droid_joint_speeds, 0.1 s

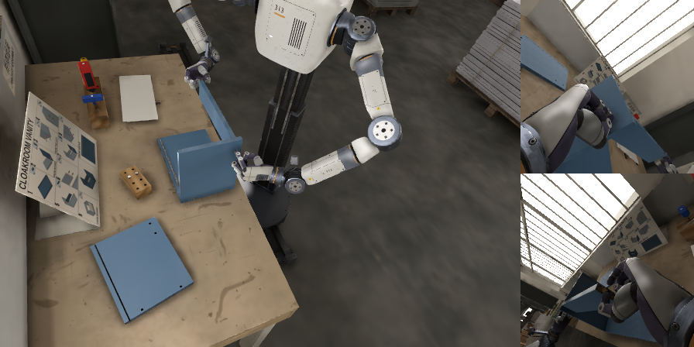R joints 1 80 -90 123 78 77 49, 276 -254 1109, 57 82 -1, 82 -57 0, 7, tips 17 31 106, 18 63 108, 6 43 73, -10 41 65, -21 39 59. L joints 58 44 -110 84 42 47 110, 480 53 1089, -31 -95 6, -95 31 1, 0, tips 21 -44 80, 17 -47 124, 6 -44 75, -10 -40 66, -23 -39 60. Torso joints 923. Base. Camera 1152 382 1888, -61 -21 -76, -50 85 16

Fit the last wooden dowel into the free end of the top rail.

[-0.02, 0.03, -0.02, -0.01, -0.03, 0.04, 0.04, 0.97, 0.000, 0.000, 0.000, 0.002, -0.017, 0.001, 0.000, 0.000, 0.000, 0.000, 0.000, 0.000, 0.000, 0.000, 0.000, 0.00, 0.00, 0.00, -0.01, 0.00, 0.01, 0.00, 1.00, 0.000, 0.000, 0.000, 0.000, 0.000, 0.000, 0.000, 0.000, 0.000, 0.000, 0.000, 0.000, 0.000, 0.000, 0.000, 0.000, 0.000, 0.000, 0.00]
